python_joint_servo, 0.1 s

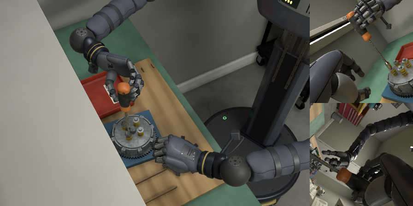R joints 33 45 -25 73 -43 79 5, 587 -233 287, 70 71 -5, -72 70 -2, 27, tips 15 26 124, 21 68 125, 4 69 125, -13 69 122, -28 66 109. L joints 50 14 -58 63 117 -39 -75, 611 -91 182, 15 -60 -79, -19 76 -62, 13, tips 15 -27 124, 15 -66 125, 7 -43 74, -10 -40 66, -21 -39 60. Torso joints 856. Base. Camera 999 203 1117, -44 -36 -82, -63 78 0
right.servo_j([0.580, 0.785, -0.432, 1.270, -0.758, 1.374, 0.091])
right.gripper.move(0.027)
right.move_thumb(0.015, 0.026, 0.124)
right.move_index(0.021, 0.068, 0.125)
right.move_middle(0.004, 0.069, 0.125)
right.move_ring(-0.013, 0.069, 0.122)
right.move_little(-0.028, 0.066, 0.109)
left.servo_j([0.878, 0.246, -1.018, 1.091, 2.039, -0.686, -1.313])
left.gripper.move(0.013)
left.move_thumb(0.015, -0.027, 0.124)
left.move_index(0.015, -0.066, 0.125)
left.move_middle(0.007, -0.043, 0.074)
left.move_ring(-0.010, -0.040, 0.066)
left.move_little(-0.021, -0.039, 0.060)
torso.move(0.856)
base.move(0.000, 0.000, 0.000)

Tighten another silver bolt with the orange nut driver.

right.servo_j([0.678, 0.741, -0.478, 1.129, -0.763, 1.541, 0.054])
right.gripper.move(0.012)
right.move_thumb(0.016, 0.048, 0.118)
right.move_index(0.021, 0.056, 0.122)
right.move_middle(0.004, 0.065, 0.124)
right.move_ring(-0.013, 0.066, 0.122)
left.servo_j([0.878, 0.249, -1.019, 1.096, 2.038, -0.684, -1.310])
left.move_middle(0.006, -0.043, 0.074)
